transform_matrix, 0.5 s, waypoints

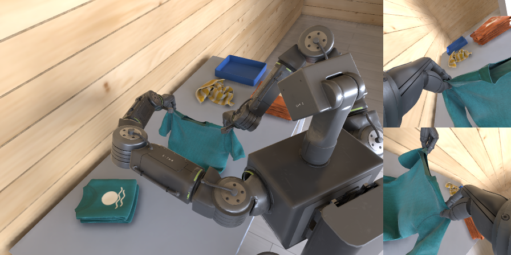R 451 -7 227, 17 -2 -98, 98 -13 18, 0, tips 13 32 106, 18 42 106, 5 41 106, -10 38 102, -23 40 92. L 662 138 225, 12 -25 -96, -69 68 -26, 0, tips 8 -36 104, 18 -39 104, 3 -43 108, -11 -38 102, -24 -40 92. Base. Camera -223 419 981, 68 -28 -68, -42 -91 -5
right matrix: 0.129 0.976 0.173 0.451 0.992 -0.126 -0.024 -0.007 -0.002 0.175 -0.985 0.227; gripper: 0.000; thumb: 0.013 0.032 0.106; index: 0.018 0.042 0.106; middle: 0.005 0.041 0.106; ring: -0.010 0.038 0.102; little: -0.023 0.040 0.092
left matrix: -0.718 -0.687 0.116 0.662 -0.690 0.679 -0.250 0.138 0.093 -0.259 -0.961 0.225; gripper: 0.000; thumb: 0.008 -0.036 0.104; index: 0.018 -0.039 0.104; middle: 0.003 -0.043 0.108; ring: -0.011 -0.038 0.102; little: -0.024 -0.040 0.092
base: 0.000 0.000 0.000

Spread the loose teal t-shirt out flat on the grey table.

right matrix: 0.129 0.976 0.174 0.477 0.992 -0.126 -0.026 -0.046 -0.003 0.176 -0.984 0.218; thumb: 0.018 0.068 0.085; index: 0.015 0.021 0.094; middle: 0.004 0.030 0.100
left matrix: -0.701 -0.702 0.128 0.688 -0.709 0.664 -0.239 0.100 0.083 -0.259 -0.962 0.217; thumb: 0.017 -0.067 0.086; index: 0.015 -0.023 0.096; middle: 0.004 -0.029 0.099; little: -0.023 -0.040 0.092
